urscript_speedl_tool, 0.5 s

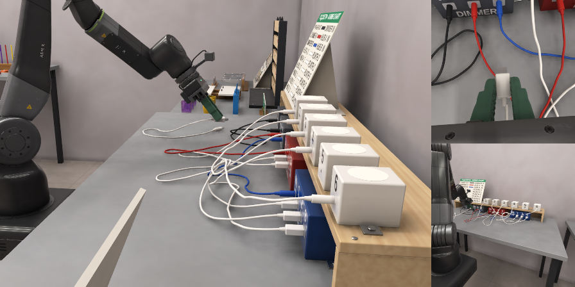R 9 262 1165, 62 78 -6, -8 -2 -100, 17. Base. Camera 362, 0 28 96, 100 -1 0

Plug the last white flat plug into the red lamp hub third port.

speedl(in_tool([0.028, 0.255, 0.042, 0.00, 0.00, 0.00]), a=5)
rq_move(231)
set_base([0.000, 0.000, 0.000])
